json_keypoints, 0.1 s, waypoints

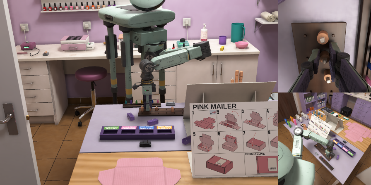R 509 -239 32, 0 0 -100, -81 58 0, 17. Base. Camera 1973 -1147 830, -80 47 -38, 52 86 -4
{"arm": {"points": [509.1, -239.6, 152.3, 524.2, -250.1, 32.3, 494.4, -228.8, 32.3]}, "base": [0.0, 0.0, 0.000]}

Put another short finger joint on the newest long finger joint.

{"arm": {"points": [509.4, -238.6, 168.3, 517.7, -244.3, 48.3, 501.5, -232.7, 48.3]}, "base": [-0.3, -0.4, 0.000]}
